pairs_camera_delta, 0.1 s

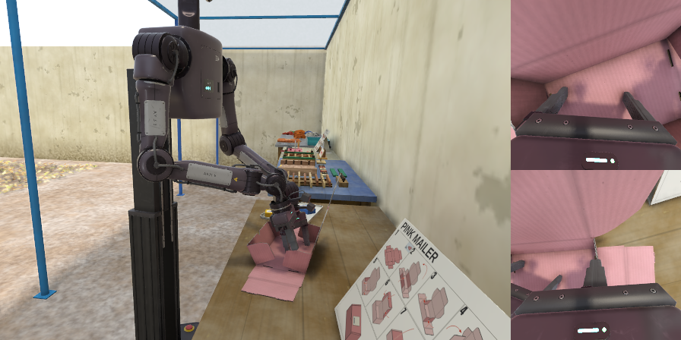R 123 241 1011, 31 95 7, -31 18 -93, 0. L 157 285 1181, 18 98 -1, -69 12 -71, 105. Base. Camera 520, 2 -98 -19

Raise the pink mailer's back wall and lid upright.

R: position x=-1 y=+8 z=+1 rotation rx=+0.1 ry=+0.0 rz=+0.5 | L: position x=-5 y=+13 z=+7 rotation rx=+1.0 ry=-0.6 rz=+0.7 grip=+1 | base forward=+0 left=+0 turn_left=+0.0
